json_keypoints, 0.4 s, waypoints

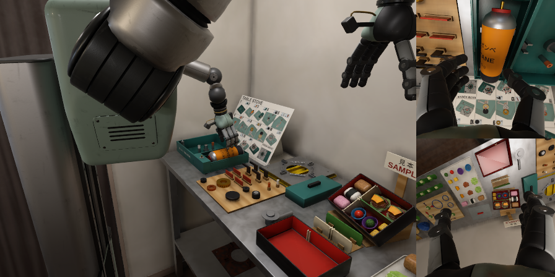R 548 -103 1335, 0 0 -100, 0 100 0, 126, tips 0 -75 145, 23 74 147, 0 74 147, -23 74 147. L 409 572 976, 20 5 -98, -28 96 0, 64, tips 0 43 145, 23 -40 147, 0 -39 147, -23 -39 147. Base. Camera 99 -581 1432, 18 92 -34, 98 -20 -3
{"right": {"points": [548.5, -102.7, 1454.6, 548.5, -176.1, 1334.8, 548.4, -30.0, 1334.4], "thumb": [0.0, -75.3, 145.1], "index": [23.0, 73.6, 146.7], "middle": [0.0, 73.6, 146.7], "ring": [-23.0, 73.6, 146.7]}, "left": {"points": [384.8, 565.0, 1093.8, 396.7, 612.0, 976.2, 420.6, 531.0, 976.6], "thumb": [0.0, 42.8, 144.6], "index": [23.0, -40.1, 146.5], "middle": [0.0, -39.3, 146.8], "ring": [-23.0, -39.5, 146.9]}, "base": [0.0, 0.0, 0.000]}

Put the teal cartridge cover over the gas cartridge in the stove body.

{"right": {"points": [550.6, -102.4, 1453.7, 550.4, -175.8, 1333.9, 550.4, -29.7, 1333.5]}, "left": {"points": [487.0, 444.7, 1088.7, 490.7, 489.9, 969.9, 514.5, 409.2, 969.8], "thumb": [0.0, 41.8, 144.5], "index": [23.0, -40.5, 146.6], "middle": [0.0, -39.2, 146.8], "ring": [-23.0, -40.3, 146.9]}}
